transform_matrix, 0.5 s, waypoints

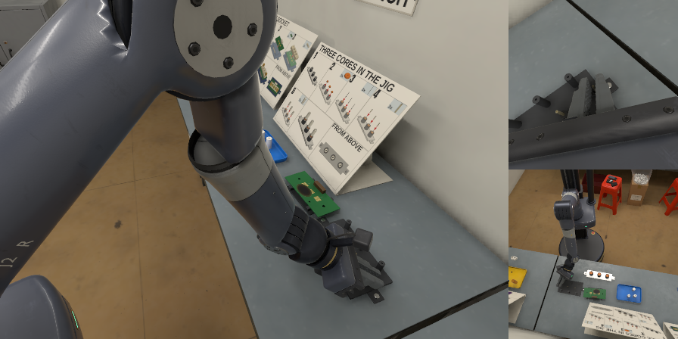R 636 -118 36, 64 -52 -57, -62 -78 1, 10. Base. Camera 288 -196 516, 46 62 -64, 82 -57 3
matrix: 0.451 -0.623 0.639 0.636 -0.350 -0.782 -0.516 -0.118 0.821 0.009 -0.571 0.036; gripper: 0.010
base: 0.000 0.000 0.000

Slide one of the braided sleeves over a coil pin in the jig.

matrix: 0.449 -0.626 0.638 0.635 -0.357 -0.780 -0.514 -0.118 0.819 0.002 -0.574 0.031; gripper: 0.000
